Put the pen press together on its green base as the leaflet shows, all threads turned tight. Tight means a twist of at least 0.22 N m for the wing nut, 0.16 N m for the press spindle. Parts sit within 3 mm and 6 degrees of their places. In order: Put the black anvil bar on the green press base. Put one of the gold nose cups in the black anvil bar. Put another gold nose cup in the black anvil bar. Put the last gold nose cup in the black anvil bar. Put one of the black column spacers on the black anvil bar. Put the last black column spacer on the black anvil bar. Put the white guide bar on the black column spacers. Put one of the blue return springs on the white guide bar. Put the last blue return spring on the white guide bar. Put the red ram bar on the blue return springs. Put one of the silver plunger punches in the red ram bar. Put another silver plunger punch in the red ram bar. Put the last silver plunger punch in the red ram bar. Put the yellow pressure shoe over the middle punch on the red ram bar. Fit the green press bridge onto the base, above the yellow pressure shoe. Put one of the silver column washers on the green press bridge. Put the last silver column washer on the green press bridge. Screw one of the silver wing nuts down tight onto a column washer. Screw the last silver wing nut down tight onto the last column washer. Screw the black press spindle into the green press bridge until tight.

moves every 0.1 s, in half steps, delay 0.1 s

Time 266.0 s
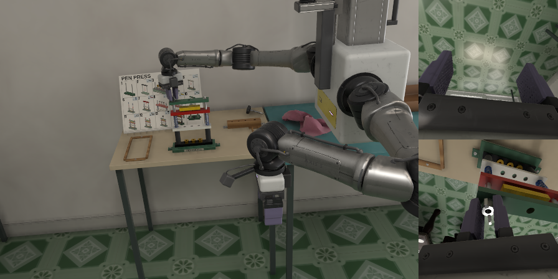C527 R449656661500600500593500536017e530620670 L524649440500600500498500600094e592607394

R502500501501616498500
R501500501501618499500
R502500501501618498500
R502500501501618498500
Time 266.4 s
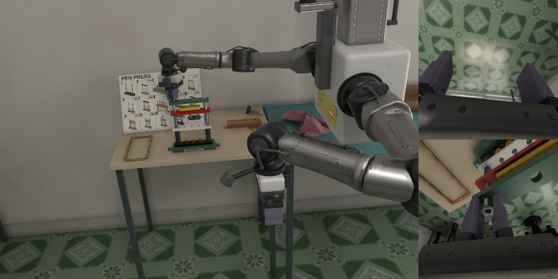C527 R449656661500600500583500444017e529622669 L524649440500600500498500600094e592607394

R502500501500616500500
R501500501500616500500
R501500501501618499500
R501500501501618499500
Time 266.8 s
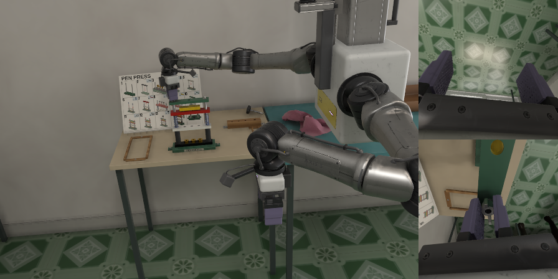C527 R449656661500600499512499401017e529624668 L524649440500600500498500600094e592607394

R501500501501618499500
R501500501501616499500
R501500501501616499500
R501500501501618499500
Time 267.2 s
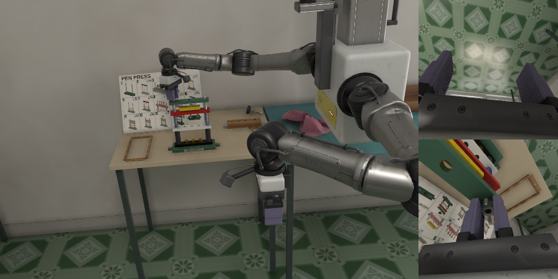C527 R449656661500600499441499419017e529625668 L524649440500600500498500600094e592607394

R501500501501618499500
R503500503501616499500
R503500503501616499500e497516492
R503500503500618497500
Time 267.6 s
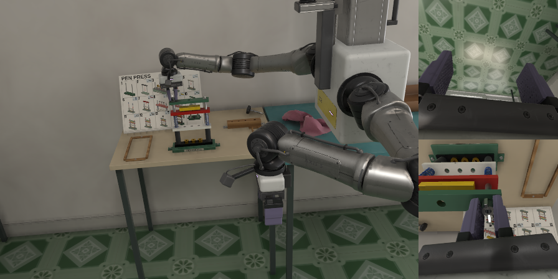C527 R449656661500600499400500491017e529627667 L524649440500600500498500600094e592607394

R503500503500618497500
R503500503500616497500
R503500503501608499529
R503500503501570499500
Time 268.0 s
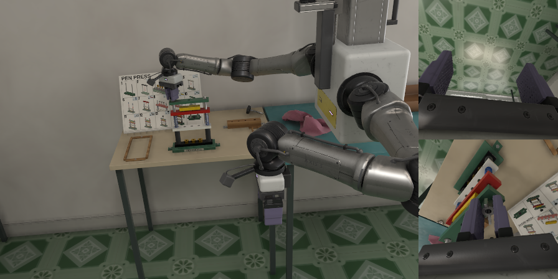C527 R449656661500600499435501576017e528631665 L524649440500600500498500600094e592607394

R503500503500528497500
hold
hold
hold
